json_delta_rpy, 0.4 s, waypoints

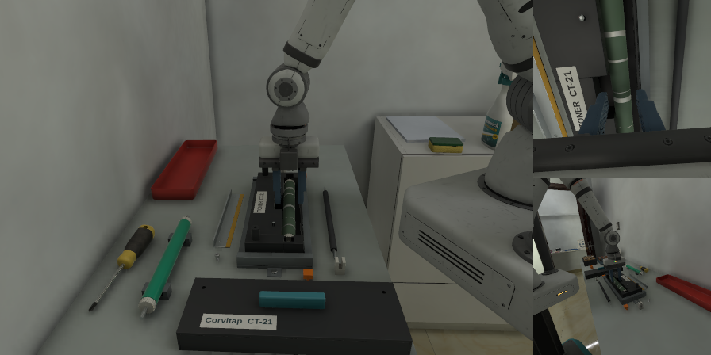R 295 358 54, -1 0 -100, -46 -89 1, 34. Base. Camera -323 661 422, 84 -35 -43, -39 -92 -2

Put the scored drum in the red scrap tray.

{"arm": {"position": {"x": 0.0, "y": -0.1, "z": -18.8}, "rotation": {"roll": 0.4, "pitch": -0.3, "yaw": 0.0}, "grip": 0.16}, "base": {"forward": 0.1, "left": 0.0, "turn_left": 0.0}}
